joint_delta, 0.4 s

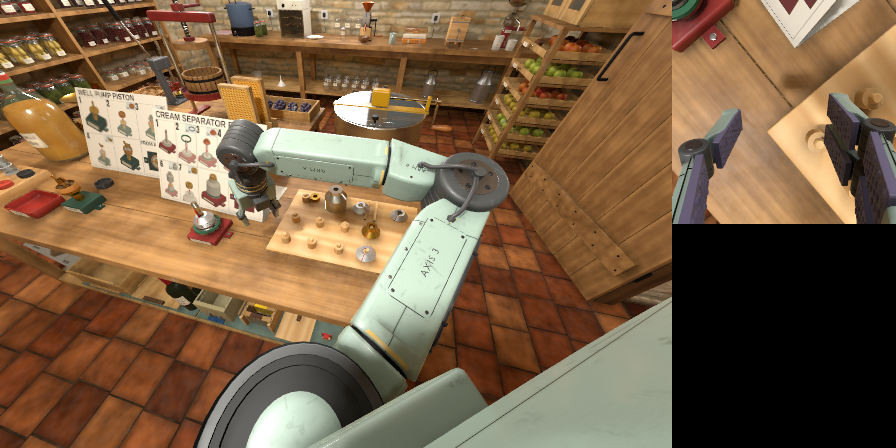R joints 66 103 -79 123 -87 79 45, 698 0 126, 32 7 -94, 24 -97 1, 66. Torso joints 589. Base. Head -22 48. Camera 229 -30 557, 62 -25 -74, -38 -93 0

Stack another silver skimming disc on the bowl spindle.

R666474512593489512533500 B500500500 E501500
